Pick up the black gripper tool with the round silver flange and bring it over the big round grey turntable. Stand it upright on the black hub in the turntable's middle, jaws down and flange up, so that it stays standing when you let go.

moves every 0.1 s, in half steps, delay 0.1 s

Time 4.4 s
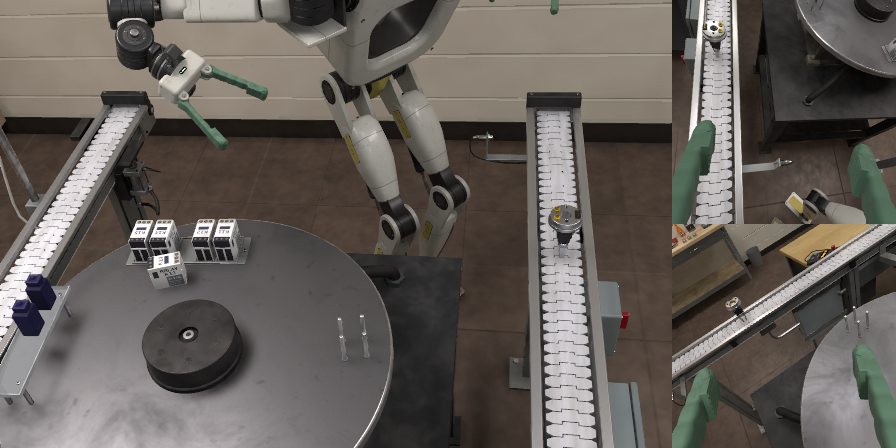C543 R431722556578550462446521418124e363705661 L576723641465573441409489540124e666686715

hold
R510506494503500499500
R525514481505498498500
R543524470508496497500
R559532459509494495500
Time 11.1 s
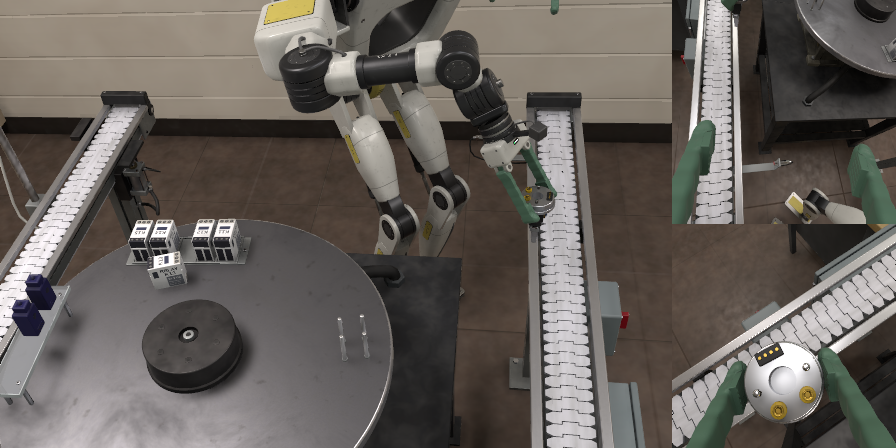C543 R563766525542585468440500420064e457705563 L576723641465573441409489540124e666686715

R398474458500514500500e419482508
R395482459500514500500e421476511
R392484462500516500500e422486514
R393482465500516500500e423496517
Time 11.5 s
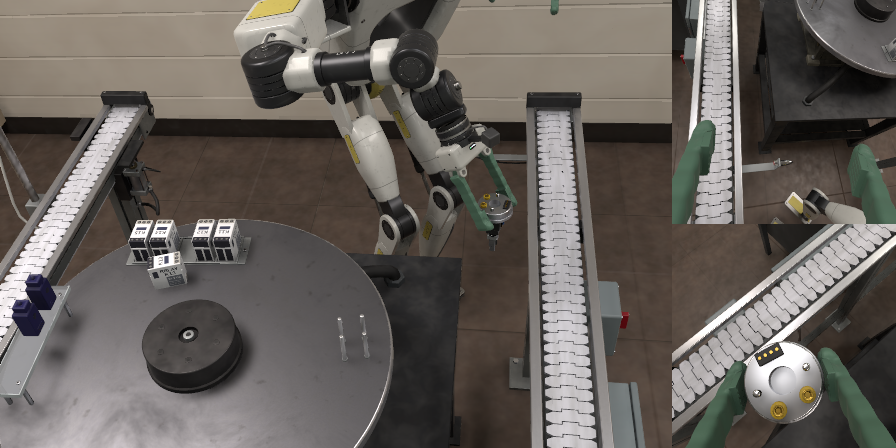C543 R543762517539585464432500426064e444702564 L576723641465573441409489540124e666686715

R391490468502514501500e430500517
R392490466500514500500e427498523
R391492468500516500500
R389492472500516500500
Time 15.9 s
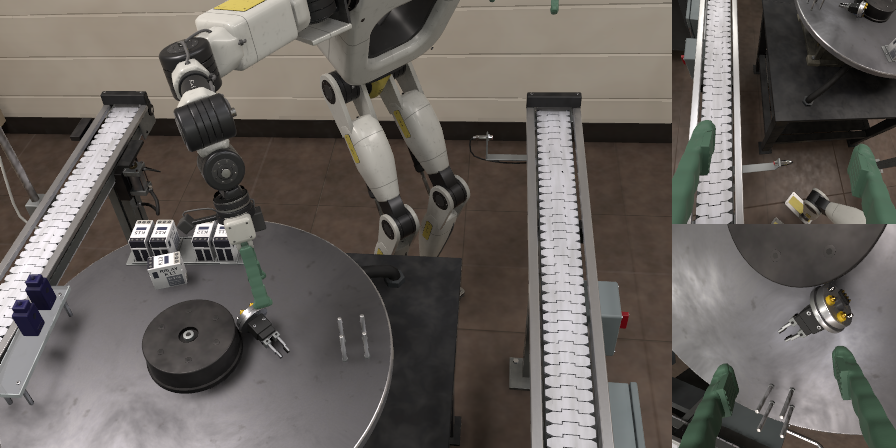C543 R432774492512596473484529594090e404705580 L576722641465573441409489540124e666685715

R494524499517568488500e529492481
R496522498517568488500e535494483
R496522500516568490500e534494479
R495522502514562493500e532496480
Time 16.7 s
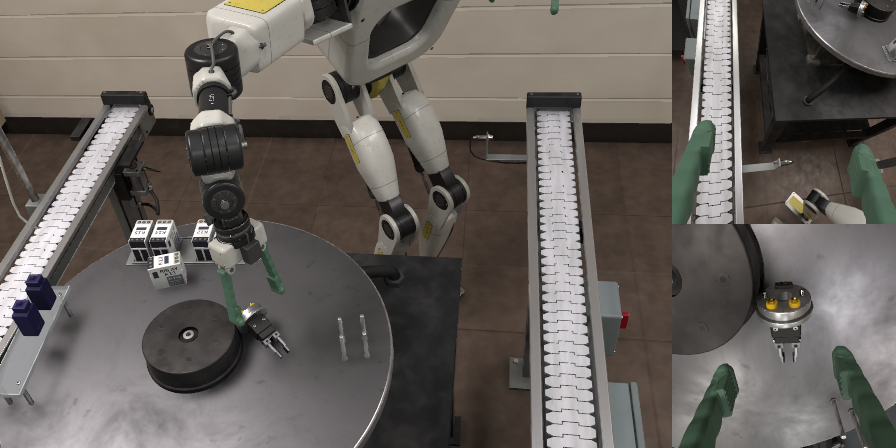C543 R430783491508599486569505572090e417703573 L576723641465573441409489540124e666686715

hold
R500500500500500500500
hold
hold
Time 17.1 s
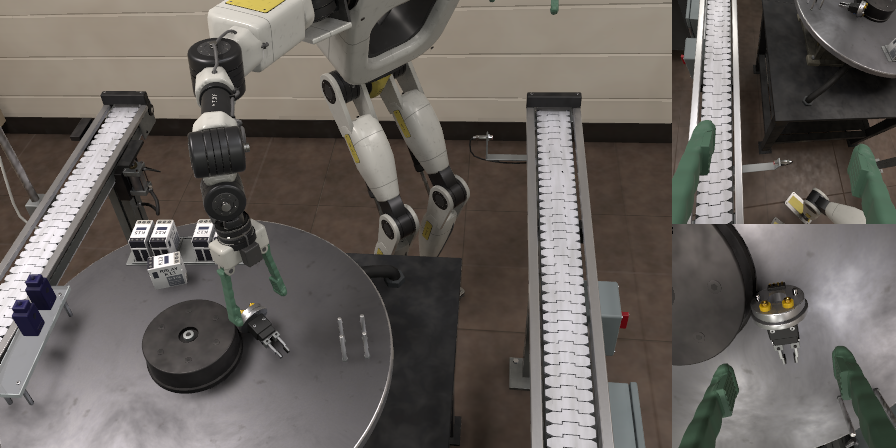C543 R430784492507599487574504567090e418703572 L576723641465573441409489540124e666685715

R500508500500500500460
R499516502500500500460
R498528504503500499460e501504503
R497536501504500497462e501504498
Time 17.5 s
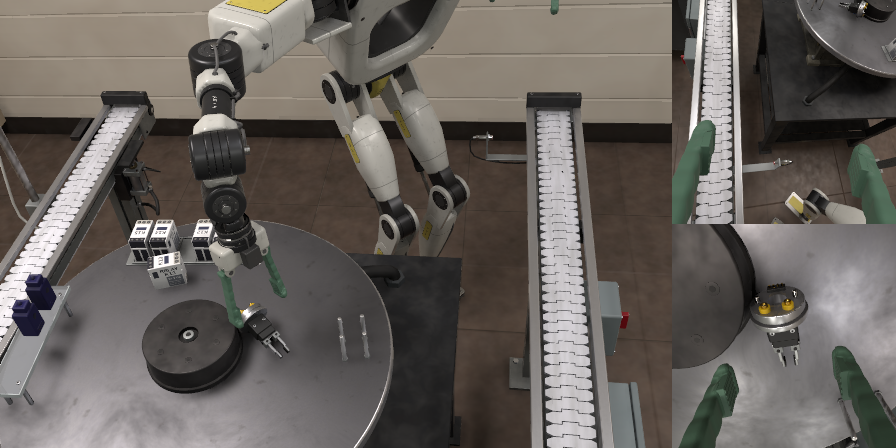C543 R430786492507599487574503567087e418704572 L576723641465573441409489540124e666685715

R497544501e501510498 Le500500500
R496548505502502496500e496518498
R499550502
R495560506
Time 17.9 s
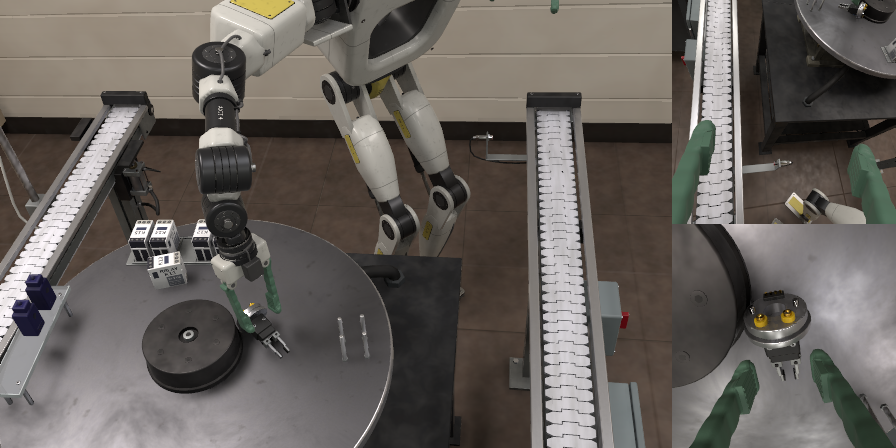C543 R430794492509599489574501567050e418705572 L576722641465573441409490540124e666685715

R497542501
R497530501500500500500
R498520504
R499510502
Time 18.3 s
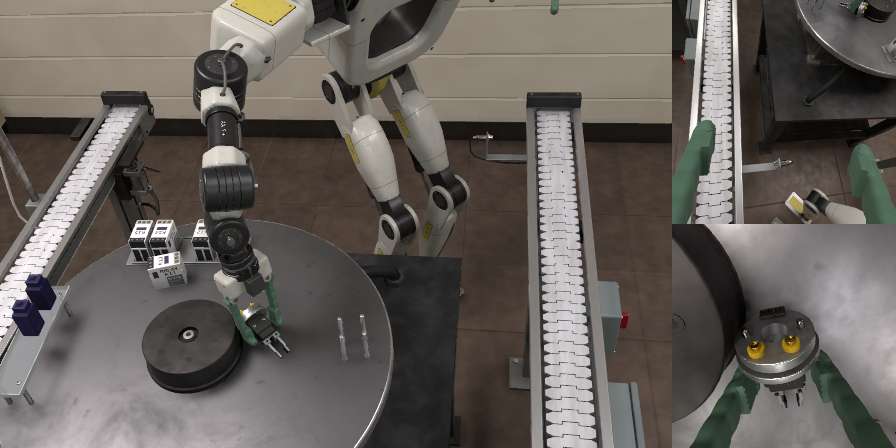C543 R429804493509599489574500567049e418710572 L576723641465573441409489540124e666685715

R498504499
hold
hold
R500500500500500500460
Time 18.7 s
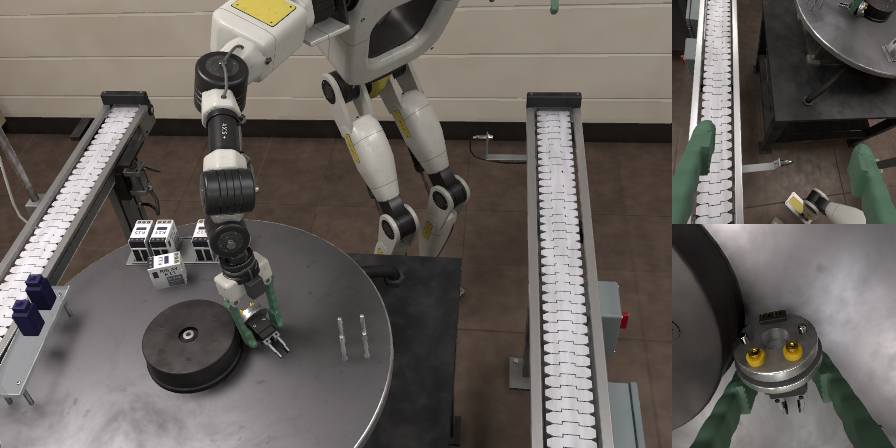C543 R429806493509599489574500567049e418711572 L576723641465573441409489540124e666685715

R500500500500500500460
R500500500500500500460
R500500500500500500460
R500500500500500500490
R500500500500500500490
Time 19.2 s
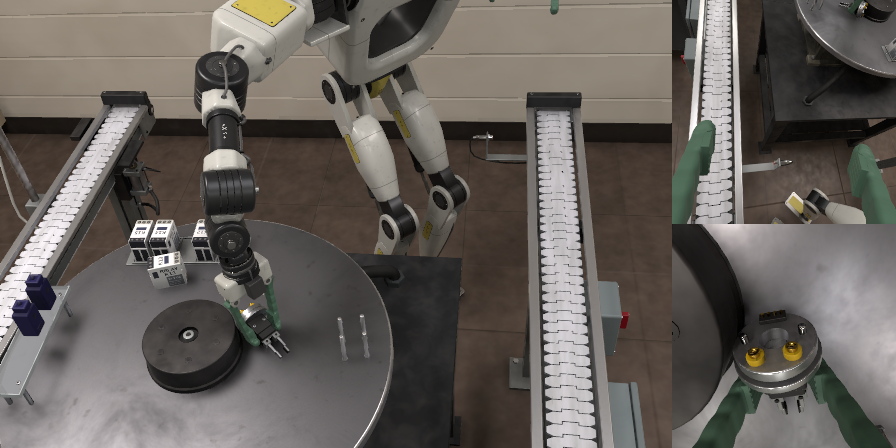C543 R429806493509599489574500567037e418711572 L576723641465573441409489540124e666685715

R500500500500500500490
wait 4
R502486501
R504468502500498500500
R506450501495492502500
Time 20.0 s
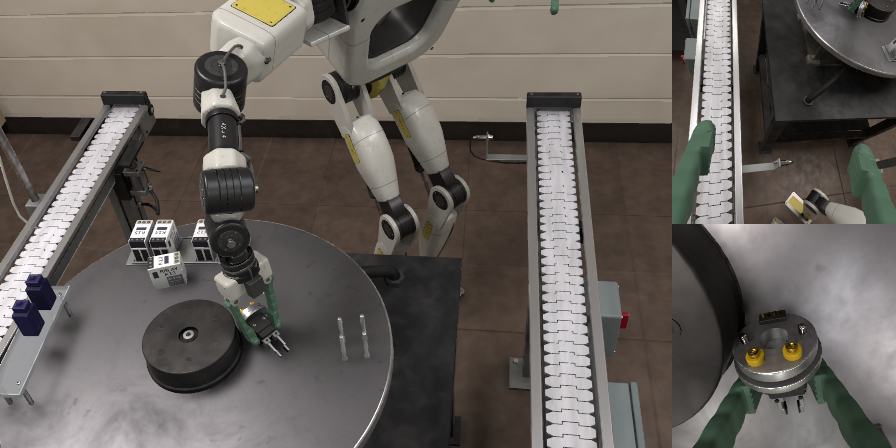C543 R429804493510599489574500567037e418711572 L576723641465573441409489540124e666685715

R508438502491484505500
R505440503483468507500
R504448502476454513500
R498452499474450517500
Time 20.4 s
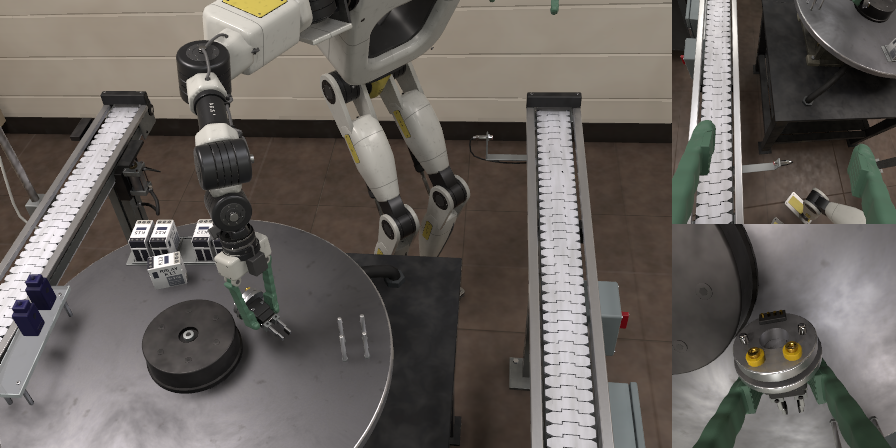C543 R430793493507598481561511579037e411706576 L576723641465573441409489540124e666685715

R495452496474450518500
R491452496474450521500
R488452497475450526500
R486452498476450528500
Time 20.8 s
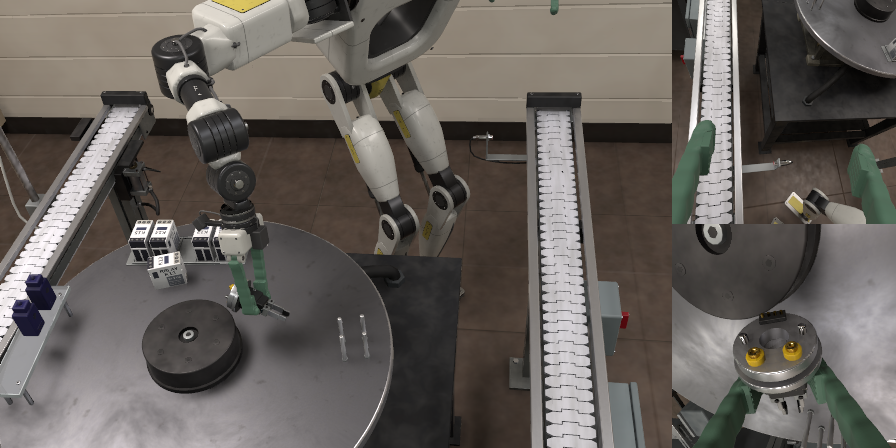C543 R429783492503593464525534591037e398706585 L576723641465573441409489540124e667686715

R483454499476452528500
R480454499476454531500
R475458501477456534500
R469462501477456535500
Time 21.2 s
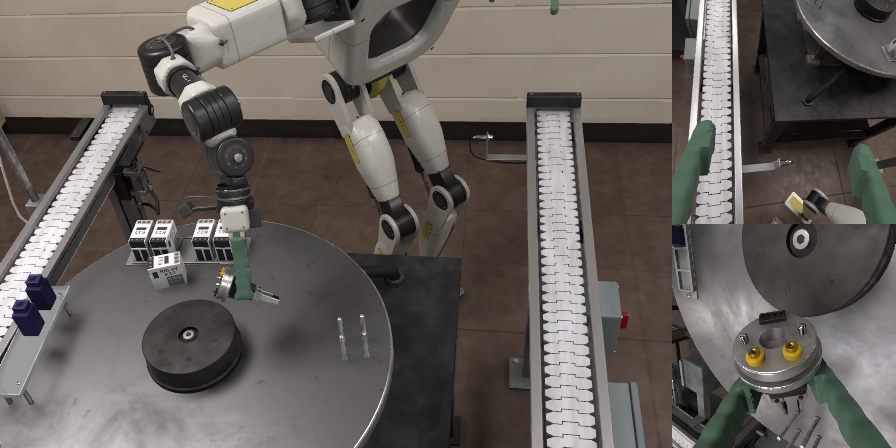C543 R425773492499585448482551584037e389709593 L576723641465573441409489540124e667686715

R463470503477458538500
R461478503478460541500e463534551
R458486504478460542500e464540556
R456492504479462543500
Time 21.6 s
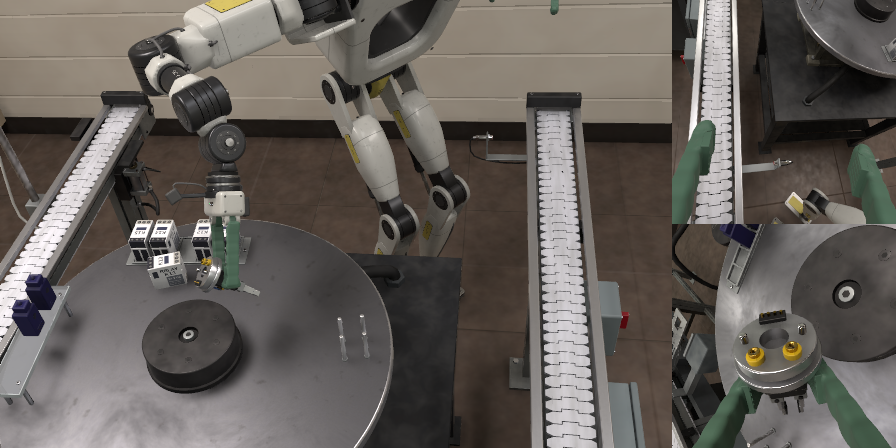C543 R417768492494574433443552564037e381714602 L576723641465573441409489540124e667686715

R456498504480464546500
R455502505479466548500
R455504505479468548500
R455506505481470549500e474528565
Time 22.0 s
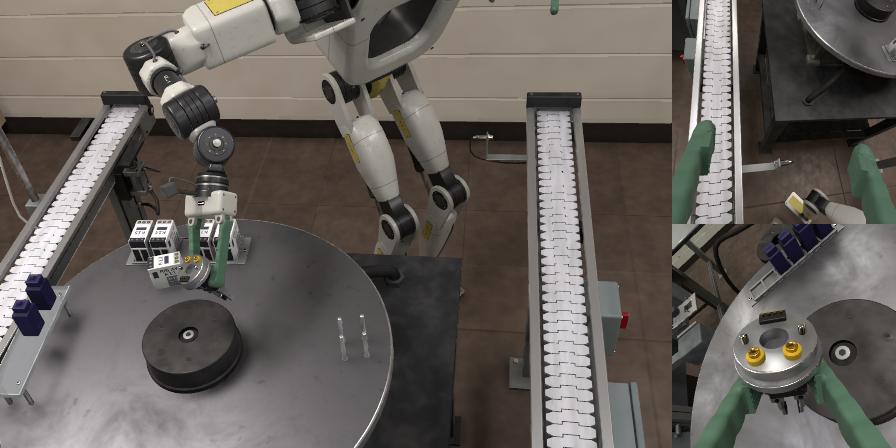C543 R407768493489561421414535538037e374721615 L576723641465573441409489540124e667685715

R458510504482472551500
R465514503485478546500
R474516503487482536500
R483522503492490521500
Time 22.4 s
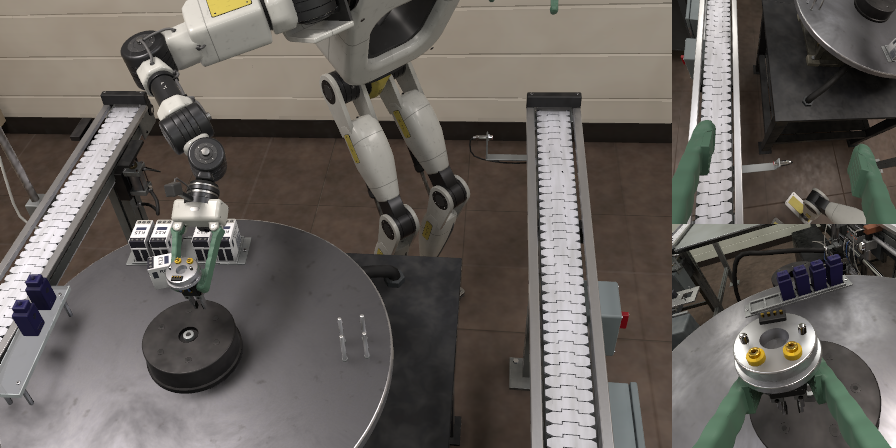C543 R399771493486547413402505519037e370725626 L576722641465573441409489540124e666685715

R489524504497496507500e498504510
R495514502e500508504
hold
R502498501
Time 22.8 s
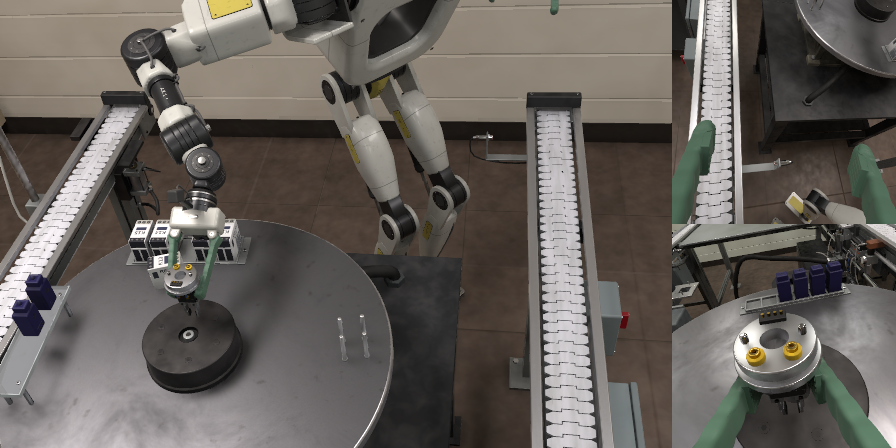C543 R396775494486544411401500515037e369725629 L576723641465573441409489540124e666686715

hold
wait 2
R501508498497500501500
R502516496496500500500
R501518498
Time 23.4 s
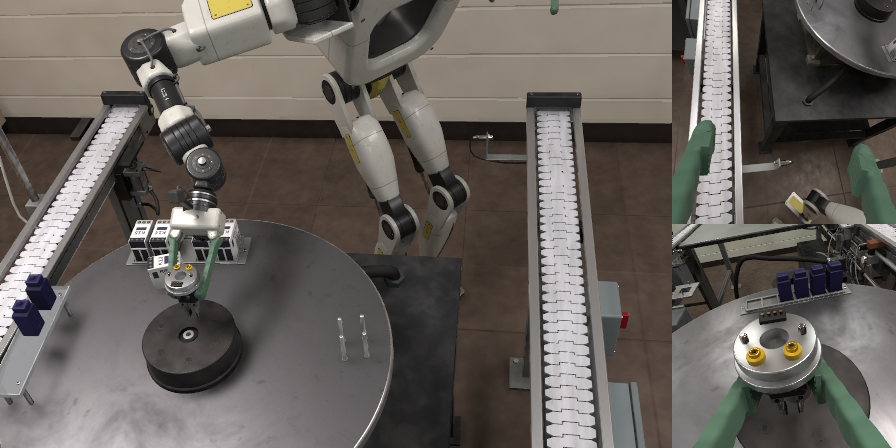C543 R397776493486543411401500515037e369725628 L576723641465573441409489540124e666686715

R500512500496500498500
R501508503498500499500
R501504503
hold
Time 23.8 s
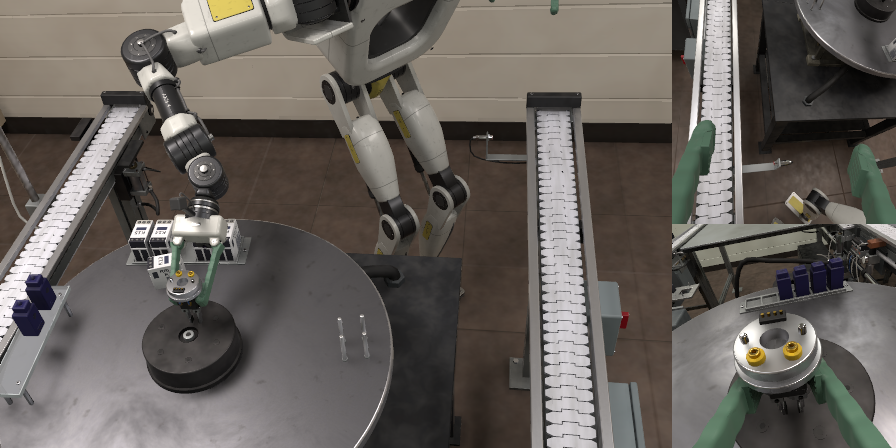C543 R397779493486542410401501515037e369725628 L576723641465573441409489540124e666686715

hold
R500502500500500500514
hold
hold
hold
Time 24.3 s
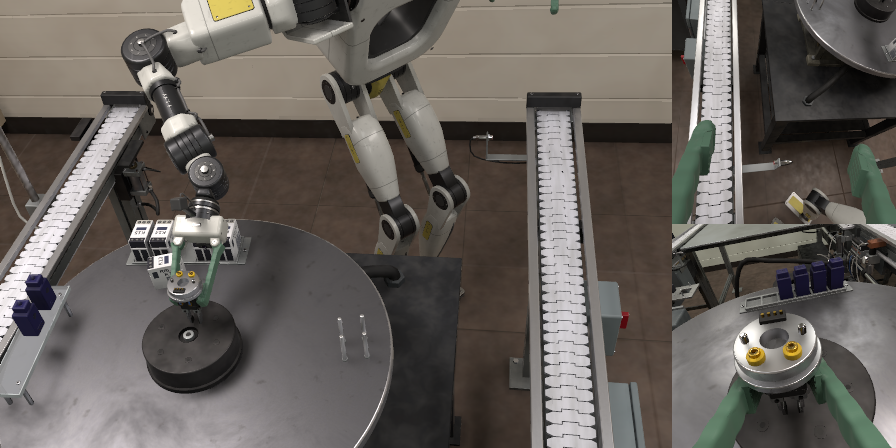C543 R397779493486542410401500515040e369725628 L576723641465573441409489540124e666686715

R500500500500500500493
hold
R499500502500500500529
hold
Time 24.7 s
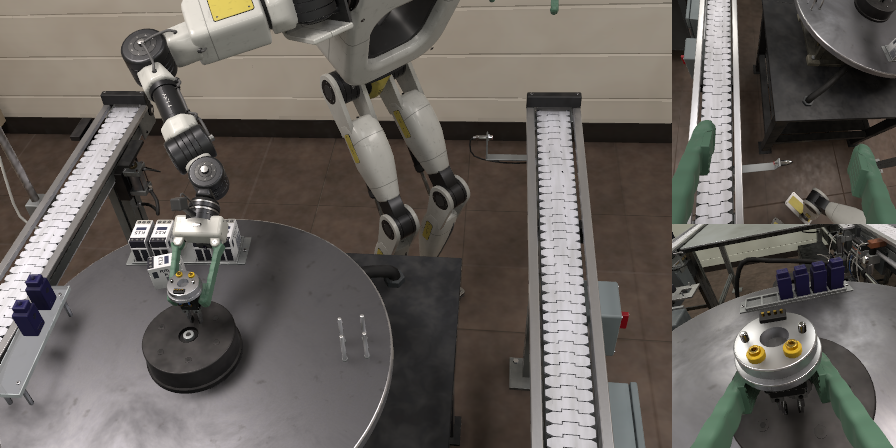C543 R397779493486542410401500515040e369725628 L576723641465573441409489540124e666686715

hold
hold
hold
hold
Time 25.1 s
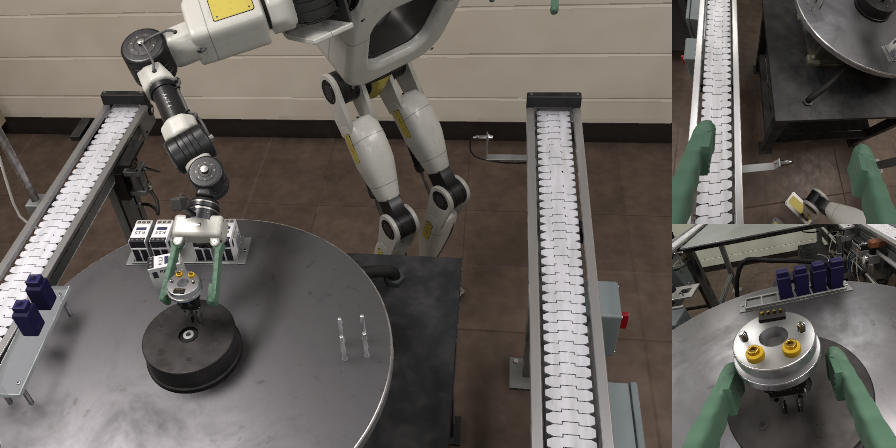C543 R397779493486542410401500515080e369725628 L576723641465573441409489540124e666686715

R499498502500500500530
R503494512
R505488527
R507478545503500499500e488510543
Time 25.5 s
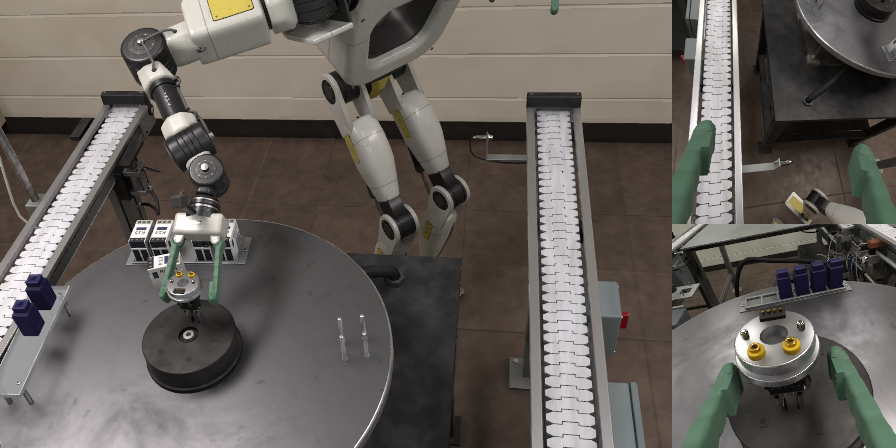C543 R397779495486542410401500515085e369725629 L576723641465573441409489540124e666686715

R509470560507500499500e486510553
R511466570514500498500e488506549
R513464575519500498500
R512466572520500496500
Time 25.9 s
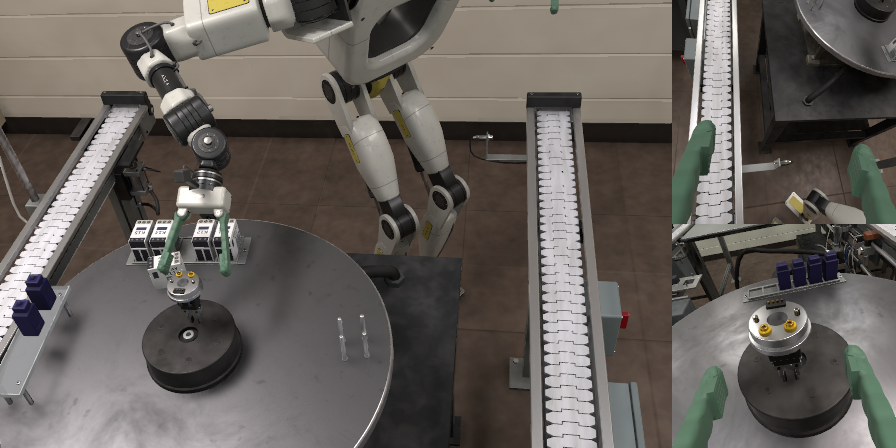C543 R399772508487548413401501515110e366726639 L576723641465573441409489540124e666685715

R508468566520500496500
R506474554516500499500
R503482539513502500500
R504492520
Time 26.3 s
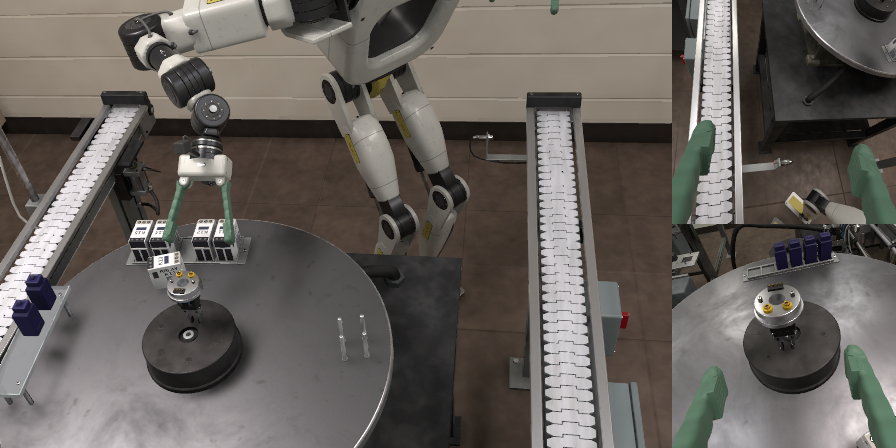C543 R401766522488558419401500515110e365723644 L576723641465573441409489540124e666685715

R502498505
hold
hold
hold
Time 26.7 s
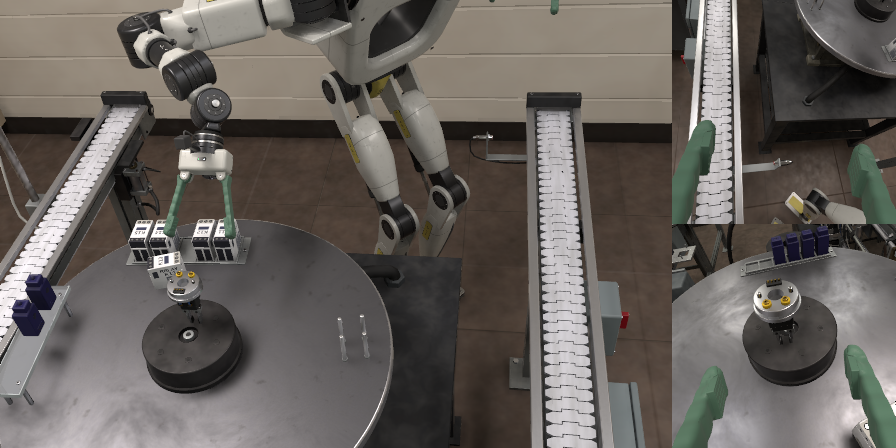C543 R401765523487560421401500516110e365721644 L576723641465573441409489540124e666685715

hold
hold
hold
hold
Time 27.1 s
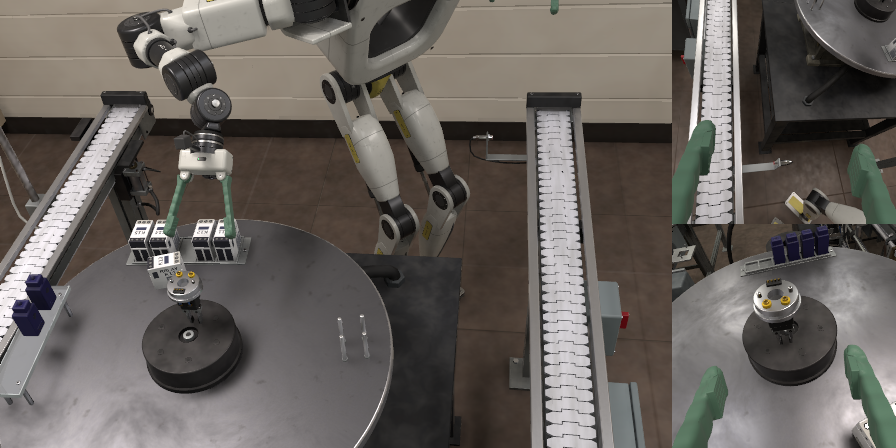C543 R401765523487560421401500516110e365721643 L576723641465573441409489540124e666685715

hold
hold
hold
hold
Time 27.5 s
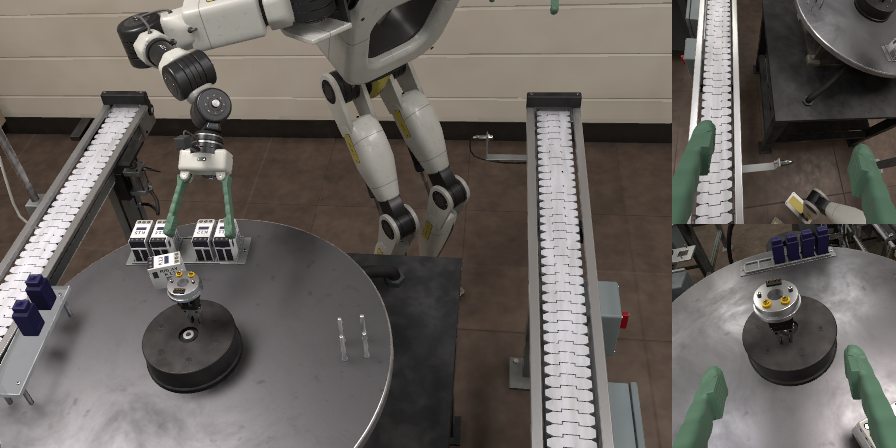C543 R401765523487560421401500516110e365721643 L576723641465573441409489540124e666685715

done
